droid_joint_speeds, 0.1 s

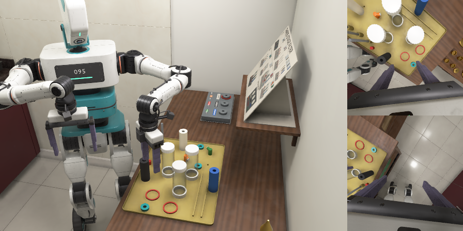R joints 95 7 -75 69 -91 107 -117, 508 -15 252, 0 0 -100, 0 -100 0, 128. L joints 93 40 -87 77 91 -95 149, 550 257 177, 0 0 -100, 93 36 0, 78. Torso joints 388. Base. Camera 1506 185 985, -84 14 -53, 18 98 -1

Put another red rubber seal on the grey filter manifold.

[0.00, -0.01, 0.00, -0.01, 0.00, 0.00, -0.01, 0.00, -0.18, -0.01, -0.03, 0.02, -0.10, 0.17, 0.02, 0.39, 0.000, 0.000, 0.000, 0.00]
